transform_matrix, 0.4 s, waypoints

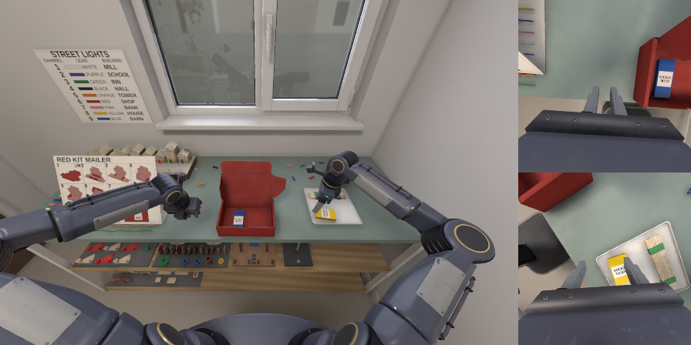R 524 -242 851, 6 17 -98, 92 -40 -1, 70. L 470 261 846, 30 -1 -95, -1 -100 0, 20. Base. Head 0 40. Camera 58 0 1412, 76 0 -65, 0 -100 0
right matrix: 0.393 0.917 0.061 0.524 0.902 -0.398 0.167 -0.242 0.177 -0.011 -0.984 0.851; gripper: 0.070
left matrix: 0.953 -0.013 0.304 0.470 -0.011 -1.000 -0.008 0.261 0.304 0.004 -0.953 0.846; gripper: 0.020
base: 0.000 0.000 0.000
head: -0.001 0.700

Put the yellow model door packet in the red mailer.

right matrix: 0.158 0.987 0.025 0.544 0.972 -0.160 0.172 -0.306 0.174 -0.003 -0.985 0.823
left matrix: 0.953 -0.013 0.304 0.470 -0.011 -1.000 -0.009 0.261 0.304 0.005 -0.953 0.846
